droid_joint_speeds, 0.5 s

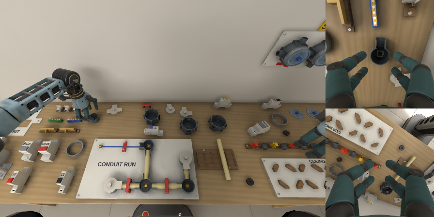R joints 89 111 -85 127 93 -93 -103, 299 -443 1072, 0 1 -100, -48 87 1, 22, tips 18 -19 131, 19 19 131, -19 19 131, -19 -19 131. L joints 62 51 -72 71 -105 81 17, 538 361 911, -1 0 -100, 100 -3 -1, 51, tips 18 33 131, 19 -33 131, -19 -33 131, -19 33 131. Torso joints 784. Base. Head 0 52. Camera 128 -1 1477, 61 0 -79, 0 -100 0

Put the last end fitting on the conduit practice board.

[0.00, 0.00, 0.00, 0.00, 0.00, 0.00, 0.00, 0.81, 0.000, 0.000, 0.000, 0.000, 0.000, 0.000, 0.000, 0.000, 0.000, 0.000, 0.000, 0.000, -0.07, -0.06, -0.02, -0.10, -0.02, -0.11, -0.04, 0.54, 0.000, 0.000, 0.000, 0.000, 0.000, 0.000, 0.000, 0.000, 0.000, 0.000, 0.000, 0.000, 0.000, 0.000, 0.000, 0.000, 0.00, 0.00]
